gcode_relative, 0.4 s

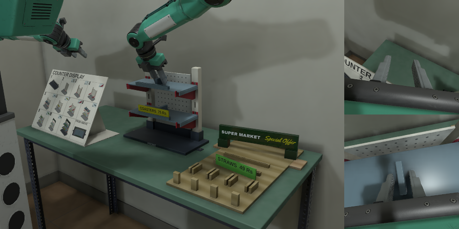R 403 -380 250, 48 -19 -85, -37 -93 0, 30. L 494 37 335, 86 1 -51, 0 -100 -1, 42. Base. Camera -771 -791 478, 91 28 -29, 29 -96 -2

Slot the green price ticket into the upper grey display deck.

T1 G91 G1 X-10.9 Y-4.6 Z28.1 A-0.1 B-0.4 C-3.7 S30.2
